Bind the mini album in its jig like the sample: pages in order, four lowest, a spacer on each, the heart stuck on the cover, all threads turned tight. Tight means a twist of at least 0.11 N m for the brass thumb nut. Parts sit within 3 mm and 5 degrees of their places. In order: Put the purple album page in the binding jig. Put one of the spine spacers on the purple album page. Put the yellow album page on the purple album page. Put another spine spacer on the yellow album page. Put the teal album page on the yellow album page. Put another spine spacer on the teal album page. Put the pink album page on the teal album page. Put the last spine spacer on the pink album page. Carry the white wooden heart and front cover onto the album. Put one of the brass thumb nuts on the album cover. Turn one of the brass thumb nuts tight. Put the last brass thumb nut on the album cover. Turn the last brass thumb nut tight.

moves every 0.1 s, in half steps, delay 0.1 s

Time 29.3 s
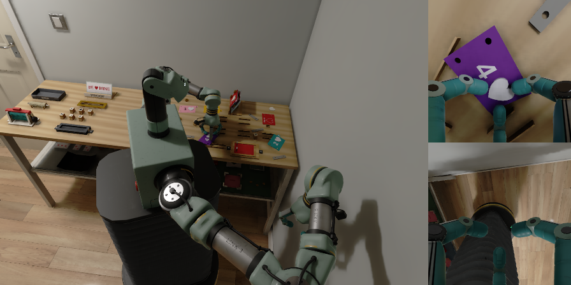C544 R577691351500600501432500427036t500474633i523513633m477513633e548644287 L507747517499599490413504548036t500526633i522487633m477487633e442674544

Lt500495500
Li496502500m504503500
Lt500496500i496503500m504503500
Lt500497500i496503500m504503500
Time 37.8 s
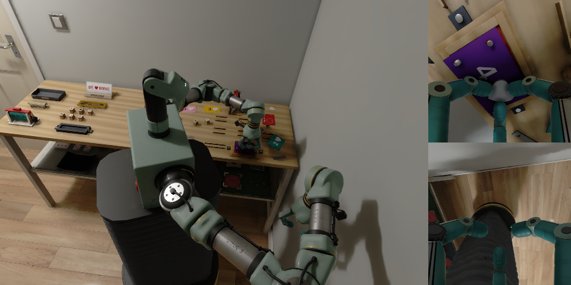C544 R577691350500600501432501427036t500474633i523513633m477513633e548644287 L558741492500600500510500600024t500521633i517490633m483491633e498682529

L499530498
L500524500i487509491m510504492
L500524500i487509493m502498501
L502524499i486509492m499497503
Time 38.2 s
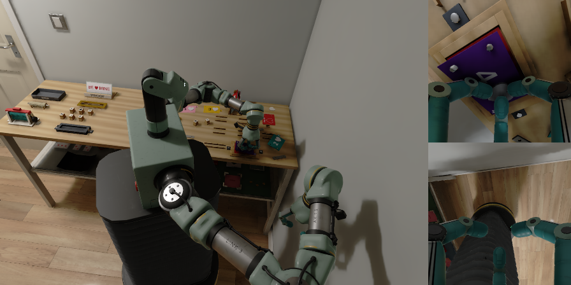C544 R577691350500600501432501427036t500474633i523513633m477513633e548644287 L558744492501600500510500600012t500520633i516490630m497500622e498684529

Lt500487492i485510491m501500502
L502506496
hold
hold
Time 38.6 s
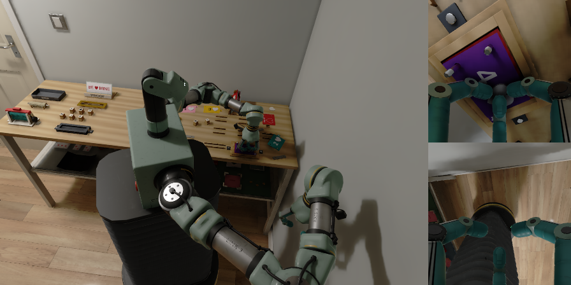C544 R577691351500600500432500427036t500474633i523513633m477513633e548644287 L558746492500600500510500600011t500519632i515489631m497498625e498685529

hold
L500498500
hold
hold
hold
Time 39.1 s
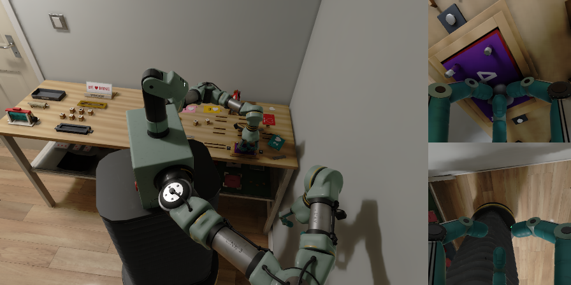C544 R577691351500600501432501427036t500474633i523513633m477513633e548644287 L557746492500600500510500599010t500519632i514489631m498499624e497685529

hold
L497498500500500500500
hold
hold
hold
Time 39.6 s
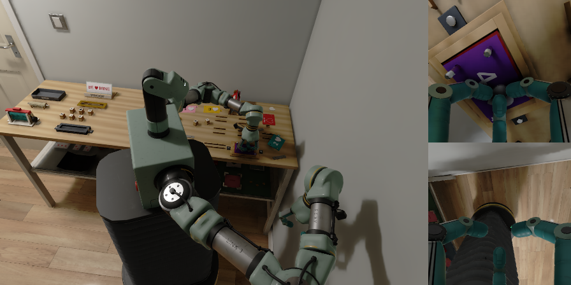C544 R577691351500600501432501427036t500474633i523513633m477513633e548644287 L557746492500600500510500599009t500518632i513488631m498499624e497685529

L500498497i488513490
L497498500
hold
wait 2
Lt500488494i487512490m502501499
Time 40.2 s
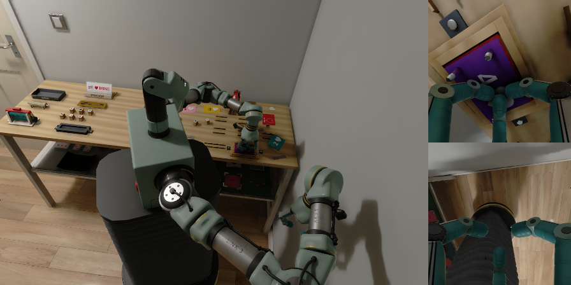C544 R577691351500600501432501427036t500474633i523513633m477513633e548644287 L556746493500600500510500600007t500517632i512490631m498499624e496685530

hold
Lt500493496i492508494
Lt500499499i498502499m499500501
Lt500502499i501500499m497498501
Lt500503499i502499499m496498501
L502498499t500504500i503497500m495497501
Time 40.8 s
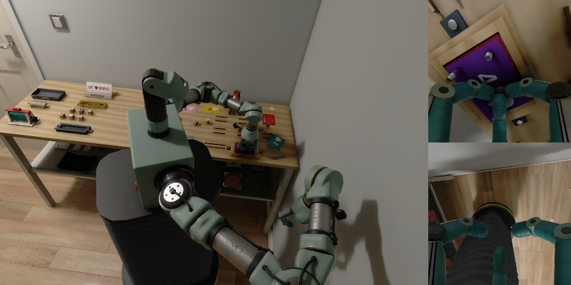C544 R577691351500600501432501427036t500474633i523513633m477513633e548644287 L556746493500600500510500600007t500518632i512491632m499499624e496685530

Li503498500
Lt500501501i502499501m491495504
Li502501501m490494506
Li502501501m491494506
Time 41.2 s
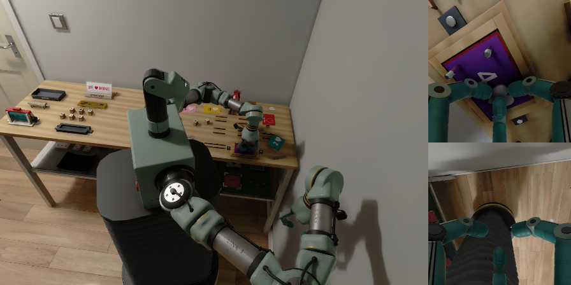C544 R577691350500600501432501427036t500474633i523513633m477513633e548644287 L557746492500600500510500599017t500521632i515489632m492495627e497685530

Lm493496504
L499494498t500505500i506498500m491495502
L504486495m492496502
L507474492i505498500m492496501
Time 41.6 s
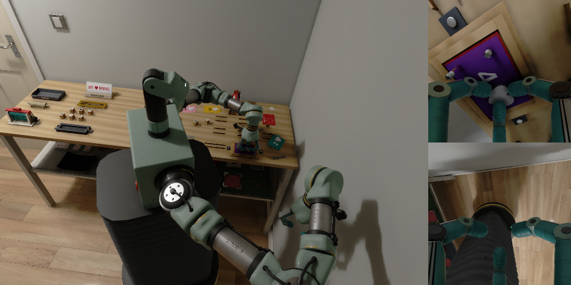C544 R577691350500600501432501427036t500474633i523513633m477513633e548644287 L557746492500600500510500600025t500522633i518489632m484490631e497685530

L505458494m497498501
L499448498
L491450504
L486460508
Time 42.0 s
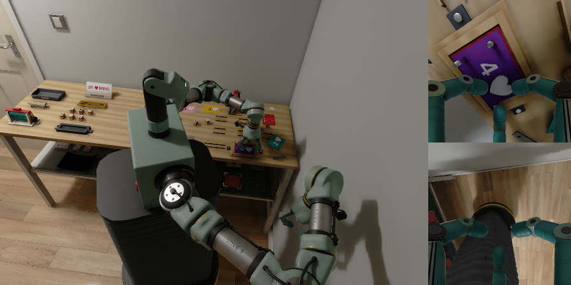C544 R577691350500600501432501427036t500474633i523513633m477513633e548644287 L558740492500600500510500600036t500526633i522487632m477487633e498680530

L488476507
hold
hold
hold
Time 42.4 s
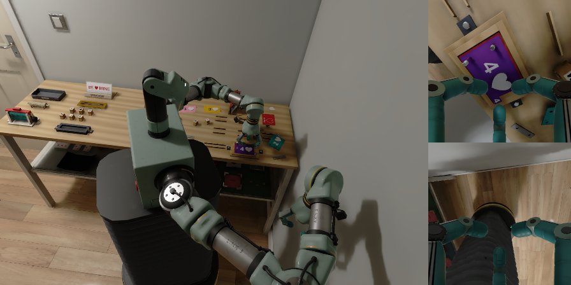C544 R577691351500600501432501427036t500474633i523513633m477513633e548644287 L556736492500600500510500600036t500526633i523487632m477487633e497679531

L525494494500476500500
L553488488500452500500
L593486479500418500500
L617486474500396500500
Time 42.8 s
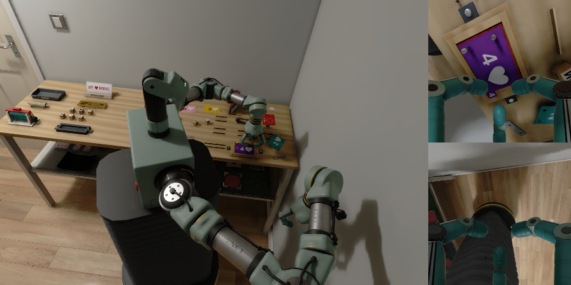C544 R577691351500600501432501427036t500474633i523513633m477513633e548644287 L561735491500600500495500600036t500526633i523487632m477487633e500679529

L629492470500382500500e604502409
L629498470500378500500e602488403
L623508472502376499500e595490396
L613518475502380499500e585502389
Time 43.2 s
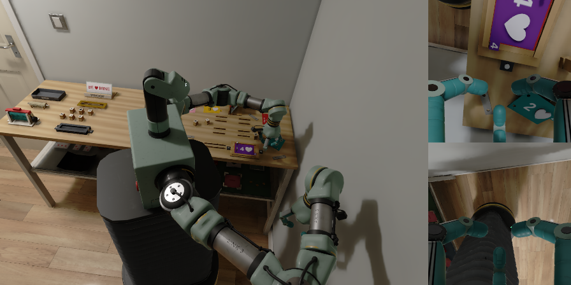C544 R577691350500600501432500427036t500474633i523513633m477513633e548644287 L583734487499600500435500576036t500526633i523487632m477487633e516679516

L583530481500404497500e565514406
L552536487500432497500e544520428
L522530496500464497500
hold
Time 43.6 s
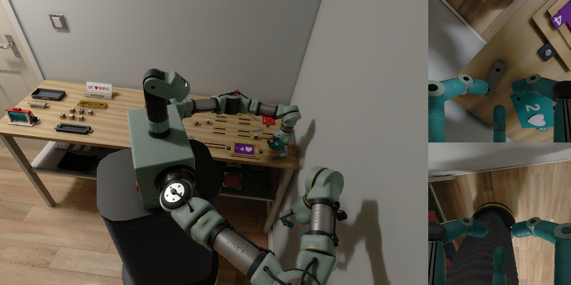C544 R577691350500600501432501427036t500474633i523513633m477513633e548644287 L597739483499600500405500532036t500526633i523487632m477487633e527680501

hold
hold
hold
L500514497500498500500
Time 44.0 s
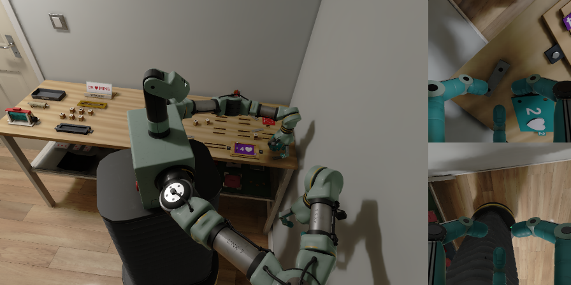C544 R577691350500600501432501427036t500474633i523513633m477513633e548644287 L597741483500600500404500528036t500526633i523487632m477487633e528681499

L503528498500496500500
L502538496
L500534500
L498524501
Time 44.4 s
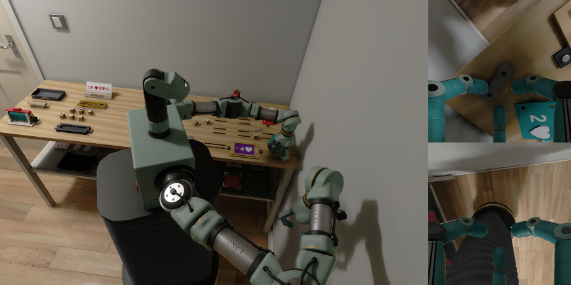C544 R577691350500600501432501427036t500474633i523513633m477513633e548644287 L598745483500600500404500527036t500526633i523487632m477487633e528683497

L496516501e506500491
L496508501
L496504501
hold
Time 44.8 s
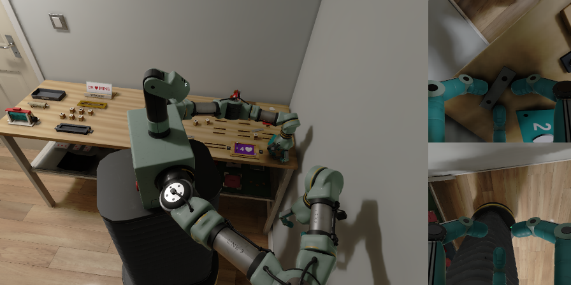C544 R577691350500600501432501427036t500474633i523513633m477513633e548644287 L598748483500600500404500527036t500526633i523487632m477487633e528684496

hold
hold
Lt500494500i496502500m504503500
hold
Li496502500m504503500
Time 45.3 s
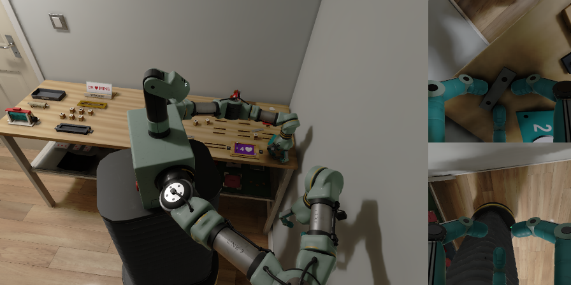C544 R577691350500600501432501427036t500474633i523513633m477513633e548644287 L598749483500600500404500527035t500525633i522488632m478487633e528684497

Lt500497500i496502500m505503500
Lt500497500i496502500m505502500
Li496502500m505502500
Lt500502500i501500500m505502500
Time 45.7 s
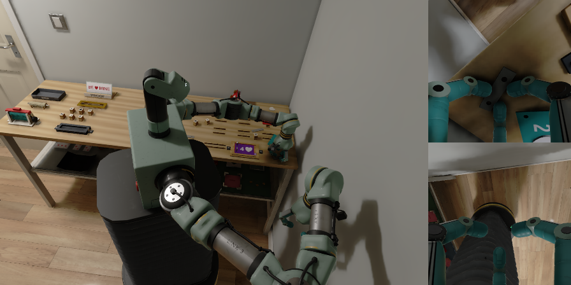C544 R577691350500600501432501427036t500474633i523513633m477513633e548644287 L598749483500600500404500527023t500519633i518490633m483491633e528684497

Li500500499m505503499
Lm506503499
Lt500497499i496502499m503501498
Lt500495498i495503498m503501497
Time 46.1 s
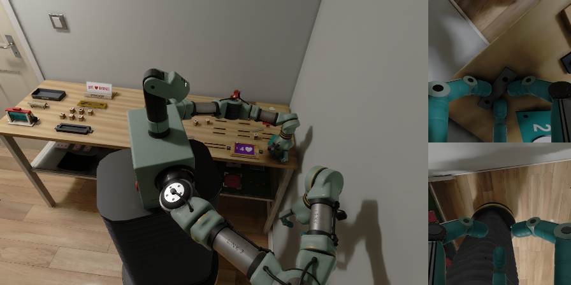C544 R577691350500600501432501427036t500474633i523513633m477513633e548644287 L598749483500600500404500527022t500521633i518490632m487494633e528684497

hold
hold
hold
L498496501
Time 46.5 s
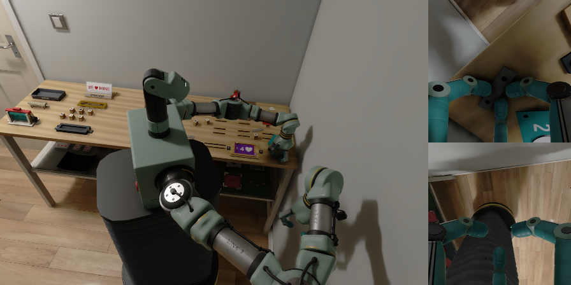C544 R577691350500600501432501427036t500474633i523513633m477513633e548644287 L598749483500600500404500527019t500518632i518490633m487495632e528684497

L498488501
L498476501
L496462501
L496450501
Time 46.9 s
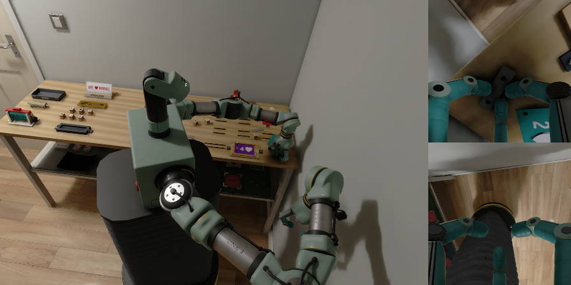C544 R577691350500600501432501427036t500474633i523513633m477513633e548644287 L598747483500600500404500527018t500517631i518490633m487495631e528684497

L496440501
L496446501
L497462500
hold
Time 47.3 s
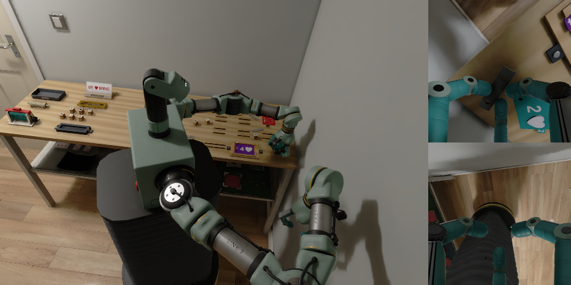C544 R577691350500600501432501427036t500474633i523513633m477513633e548644287 L598738483500600500404500527018t500517631i518490633m487495631e528679499

hold
hold
L481492504500520500500
L463486507501544502500
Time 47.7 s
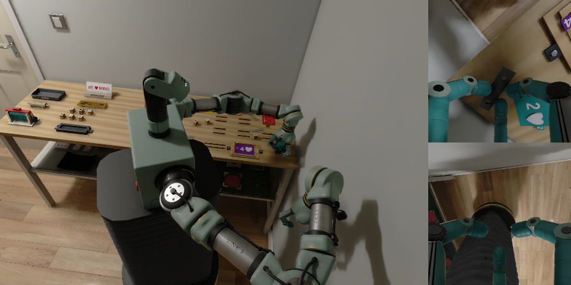C544 R577691350500600501432501427036t500474633i523513633m477513633e548644287 L598737483500600500404500527018t500517631i518490633m487495631e529678499

L438480513500574503500
L420480516501594504500
L408482520499606506500
L403486519498612507500
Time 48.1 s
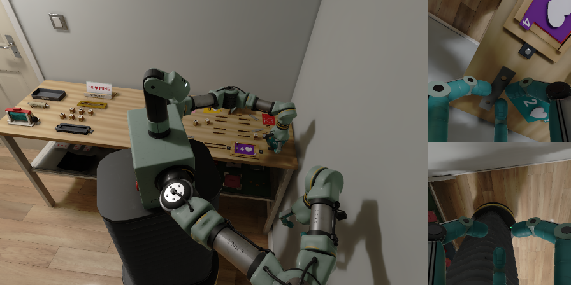C544 R577691350500600501432501427036t500474633i523513633m477513633e548644287 L589735485499600501422499563018t500517631i518490633m487495631e524676507

L398490520498612507500
L395494520496612508500
L394500521495612506500
L392504522495612506500
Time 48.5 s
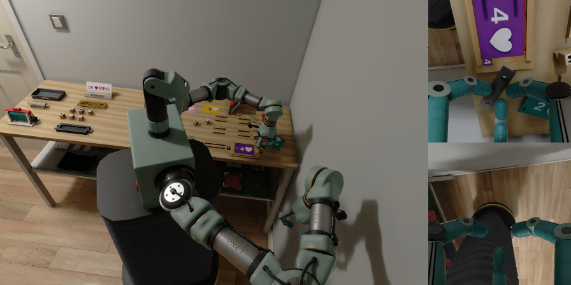C544 R577691350500600501432501427036t500474633i523513633m477513633e548644287 L572734488496600501476498597018t500517631i518490633m487495631e514672520

L392510522493612508500
L394514521494608509500
L410516516495592506500
L431514511496570505500
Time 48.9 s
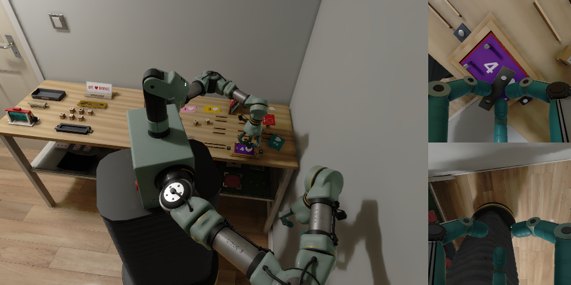C544 R577691350500600501432501427036t500474633i523513633m477513633e548644287 L555736492493600502538501593018t500517631i518490633m487495631e502669530

L460510507497540502500
L480504503
L494500502498506501500
hold
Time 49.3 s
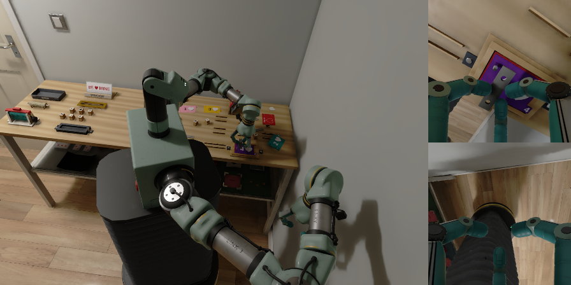C544 R577691351500600501432501427036t500474633i523513633m477513633e548644287 L548737493492600502559503581018t500517631i518490633m487495631e497668533

L498498501500500500500
hold
L493498500
L487500502500500500500
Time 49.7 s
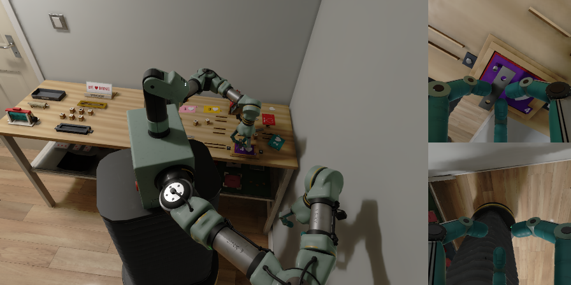C544 R577691351500600501432500427036t500474633i523513633m477513633e548644287 L548738493492600502559504581018t500517631i518490633m487495631e497668533

L481502504500502503500
L481504504
L482502503
L488502501498500501500
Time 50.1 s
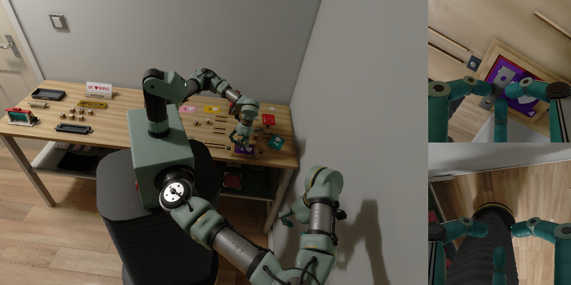C544 R577691351500600501432501427036t500474633i523513633m477513633e548644287 L546738493491600502560504580018t500517631i518490633m487495631e495668534

L493500500
L496502501
L497504500
L497508500
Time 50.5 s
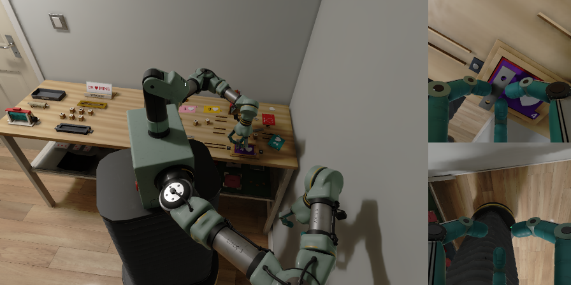C544 R577691350500600501432501427036t500474633i523513633m477513633e548644287 L545739493490600501560505580018t500517631i518490633m487495631e494669534

hold
hold
L498500501
hold
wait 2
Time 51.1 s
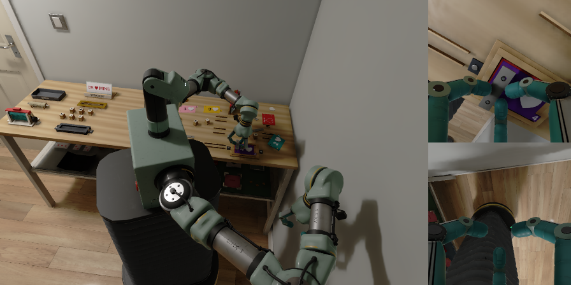C544 R577691350500600501432501427036t500474633i523513633m477513633e548644287 L545740493490600501560505580018t500517631i518490633m487495631e494670534

L497508500
L497518500
L497526500500500497500
L497526500
L497520500
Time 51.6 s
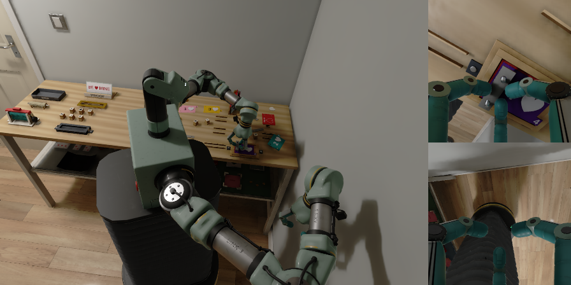C544 R577691350500600501432501427036t500474633i523513633m477513633e548644287 L544743493490600501560505580018t500517631i518490633m487495631e494671534

L497514500
L498506501
hold
hold
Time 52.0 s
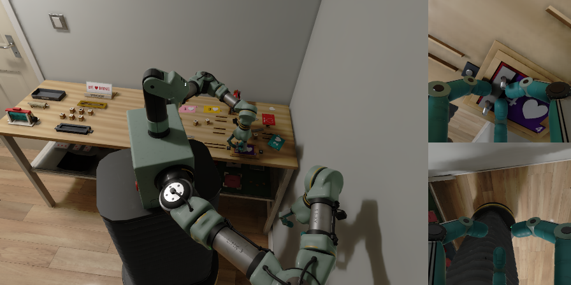C544 R577691351500600501432501427036t500474633i523513633m477513633e548644287 L544746493491600501560504580018t500517631i518490633m487495631e494673534

hold
Lt500499500i497501499m501499500
Lt500501500i499500500m501500500
Lt500502500i501499500m499499500
Lt500503500i503499500m497498500
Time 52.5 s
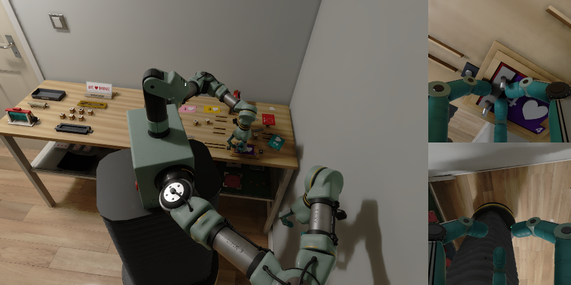C544 R577691351500600501432501427036t500474633i523513633m477513633e548644287 L544746493491600501560504580018t500517632i518490633m487495631e494673534

hold
Lt500502501i500500499m495496501
hold
Lt500501501m497497501
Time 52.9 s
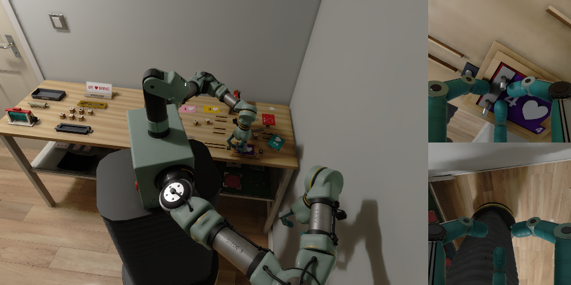C544 R577691351500600501432501427036t500474633i523513633m477513633e548644287 L544746493491600501560504580024t500520632i520489633m484493632e494673534

L497492500t500505500i503498500m495496500
L497478500t500505500i503498500
L497462500500500497500
L498448501500500493500t500502500
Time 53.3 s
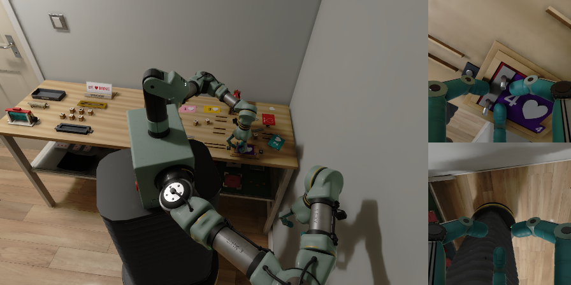C544 R577691351500600501432501427036t500474633i523513633m477513633e548644287 L544745493491600501560504580032t500524632i521488633m479488632e494673534

L495446504499500488500
L493450510498500487500
L491462514498500487500
hold
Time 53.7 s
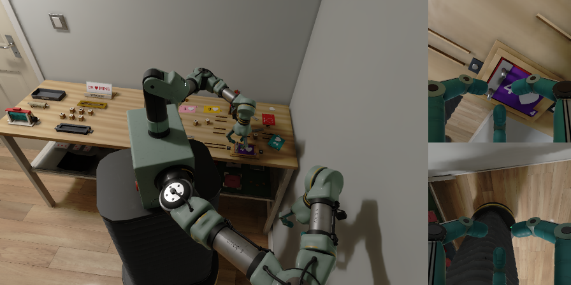C544 R577691350500600501432501427036t500474633i523513633m477513633e548644287 L544736494498600501560501580035t500526632i522487633m478487632e489668537

hold
hold
hold
L491484524500496500500
